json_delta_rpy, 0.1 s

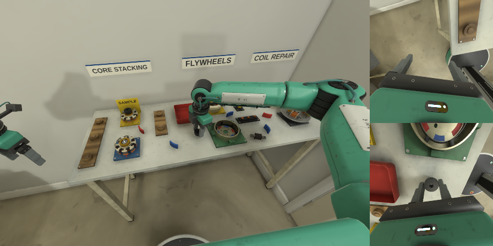R 570 -132 842, 0 0 -100, -93 -36 0, 37. L 462 474 911, 0 0 -100, -32 -95 0, 97. Base. Camera 136 -10 1321, 72 -10 -69, -13 -99 0

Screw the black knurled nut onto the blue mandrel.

{"right": {"position": {"x": -1.5, "y": 14.2, "z": 12.2}, "rotation": {"roll": -0.1, "pitch": 0.2, "yaw": 6.2}, "grip": 0.30}}
